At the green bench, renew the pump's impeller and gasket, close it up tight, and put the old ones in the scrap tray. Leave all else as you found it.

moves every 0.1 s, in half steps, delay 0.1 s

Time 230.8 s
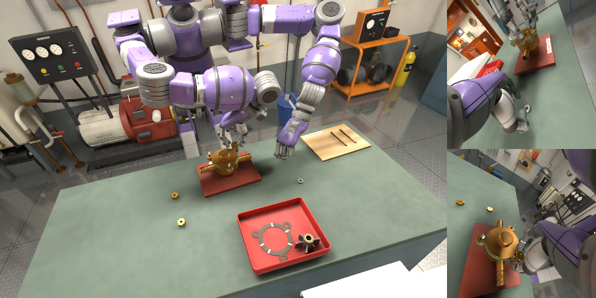C541 R494623395501600500400501506030t515524624i524569626m506570625r490540566e450560386 L538645400500600500569500573016t517474606i517432608m506456574r490460566e583557472

R500500500498386500500
R502502500500388500500e482500491
R500502500500386500500e465512483
R500500500500388500500e455510480
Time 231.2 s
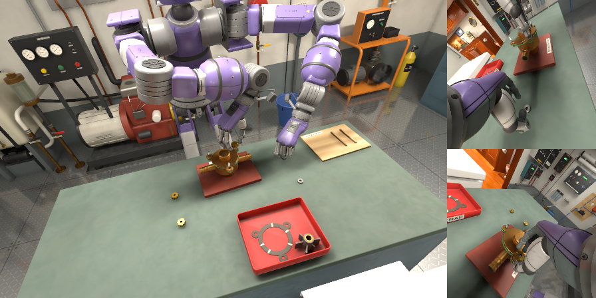C541 R494623395501600500428501430030t515524624i524569626m506570625r490540566e447559385 L538645400500600500569500573016t517474606i517432608m506456574r490460566e583557472

R500500500500386500500e447488476
R500500500500390500500
R500498500500386500500
R500498500500388500500
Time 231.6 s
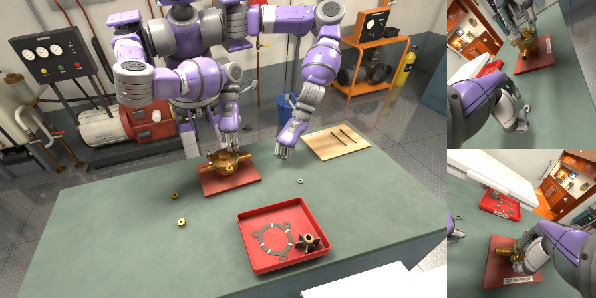C541 R495623395500600500503500400030t515524624i524569626m506570625r490540566e434553380 L538645400500600500569500573016t517474606i517431608m506456574r490460566e583557472

R500500500500386500500
R500500500500388500500
R500500500502388500500
R500500498502386500500e420452503
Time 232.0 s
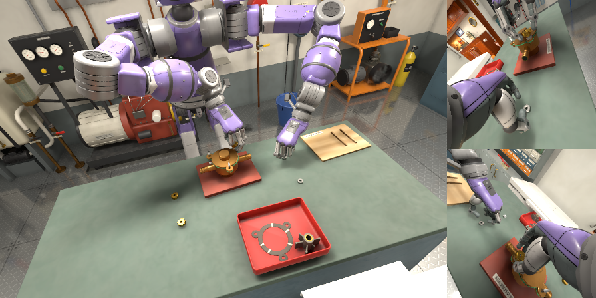C541 R494623396499600500569500427030t515524624i524569626m506570625r490540566e420547377 L538645400500600500569500573016t517474606i517432608m506456574r490460566e583557472

R500498496502416498500
R502496496500460498500
R502500498
hold
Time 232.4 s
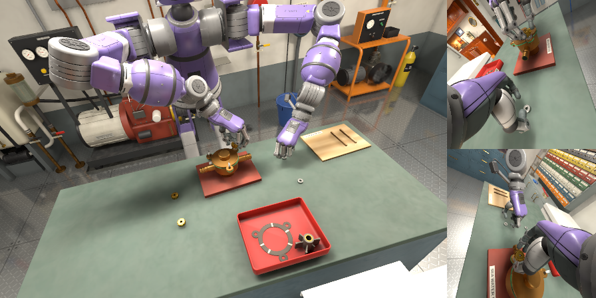C541 R494623395500600499595500469030t515524624i524569626m506570625r490540566e409539378 L538645400500600500569500573016t517474606i517431608m506456574r490460566e583557472

Rt500501500i500498500
R500500498502502500500t500505500i500493500m500495500 L500504500
Rt500505500 L500510500
R500500500500502500500t500505500i500493499m500495500 L502520500500502500500
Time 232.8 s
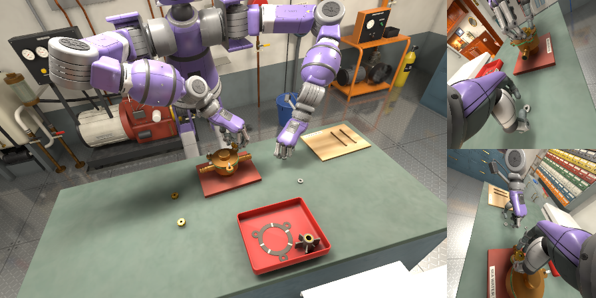C541 R494623395500600500595500468024t515527625i524565626m506567625r490540566e409539378 L538646400500600500569500573016t517474606i517432608m506456574r490460566e583557472

Rt500500499i500493499m500495500 L502528502
R500500500500502500500i500498500m500495500 L500532502
Rm500495500 L500524500
Rt500502500i499497499m500500499 L500514500
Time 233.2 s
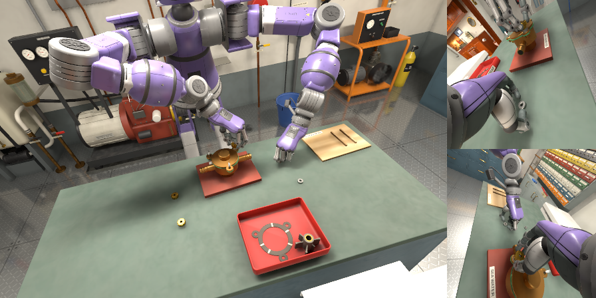C541 R495623395500600500594500467020t515527624i525562626m506562626r490540566e409540378 L539652400500600500570500572016t517474606i517431608m506456574r490460566e582559470

R498502500500502500500t501511498i498493498m500497498r500500499 L500506500
R498502500500530500500t502517496i498490497m500493497r500500497
R500500500500574500500t502519494i498488496m500491496e536536495
R500500500500602500500i498487496m500490496r500500497
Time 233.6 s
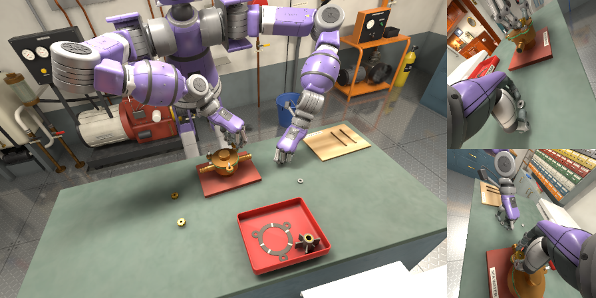C541 R494623395500600501583501444017t515530624i524561626m506562625r490540563e412544377 L539652400500600500569500572015t517474606i517432607m506456574r490460566e582560469

R500500500500610500500t502520494m499489496r500500497
R500500498500612500500t503520494
R500500498498614502500r500500497 Li499499501
R500500500498614502500r500501497e597526525
